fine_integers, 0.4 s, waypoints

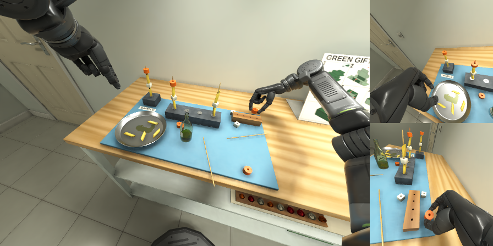R 574 -413 55, -25 28 -93, 74 67 0, 11, tips 16 27 125, 15 63 126, 7 44 70, -10 40 62, -21 39 56. L 507 128 251, 9 -24 -97, -94 -34 0, 9, tips 15 -30 124, 15 -64 126, 7 -44 74, -10 -40 66, -21 -39 60. Base. Head -8 35. Camera 162 -14 408, 71 -11 -70, -14 -99 2
57408,-41338,5468,-11261,-25452,-2194,1122,1553,2738,12464,1540,6330,12571,676,4390,6996,-1009,4040,6219,-2105,3939,5642,50735,12830,25070,24385,-17110,3145,930,1466,-2955,12415,1501,-6399,12572,670,-4372,7431,-960,-4016,6617,-2107,-3900,5984,0,0,0,-1382,6106

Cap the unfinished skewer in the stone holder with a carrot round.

56663,-30487,15478,-11792,-25223,-2268,0,1557,3296,12360,1608,5781,12442,669,4383,6976,-1021,4059,6179,-2061,3936,5645,50737,12831,25069,24385,-17110,3144,952,1475,-2935,12418,1476,-6418,12570,667,-4368,7436,-961,-4015,6620,-2161,-3904,5948,-1,-2,-2,-1379,6107
